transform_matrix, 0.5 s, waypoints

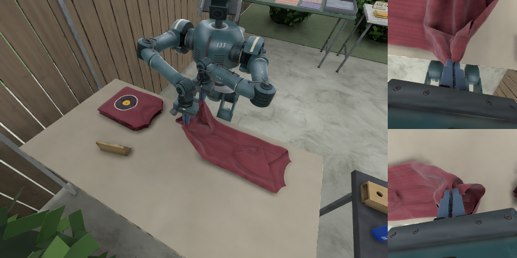R 465 55 989, -1 0 -100, 10 -100 0, 4. L 277 49 989, -1 0 -100, -9 -100 0, 2. Base. Camera 991 367 1661, -57 -29 -77, -48 88 2
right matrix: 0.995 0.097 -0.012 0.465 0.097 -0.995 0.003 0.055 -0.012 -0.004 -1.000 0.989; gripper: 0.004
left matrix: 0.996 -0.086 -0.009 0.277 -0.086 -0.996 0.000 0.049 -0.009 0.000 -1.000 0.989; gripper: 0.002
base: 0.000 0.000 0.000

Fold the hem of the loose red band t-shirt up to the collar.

right matrix: 0.993 0.115 -0.012 0.470 0.115 -0.993 0.003 0.048 -0.011 -0.004 -1.000 0.983; gripper: 0.001
left matrix: 0.995 -0.104 -0.009 0.271 -0.104 -0.995 0.000 0.043 -0.009 0.001 -1.000 0.982; gripper: 0.000
